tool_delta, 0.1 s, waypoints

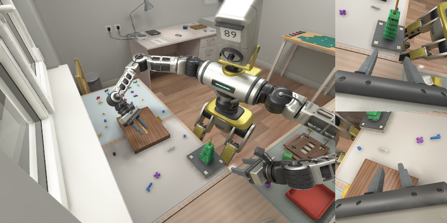R -125 632 579, 63 71 -31, -43 -1 -90, 33. L 288 603 357, -40 71 58, 82 0 57, 60. Base. Camera 759, 0 66 75, 100 0 0

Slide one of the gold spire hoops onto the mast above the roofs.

R477498485493500507500 L501500500501501499500 B500500500
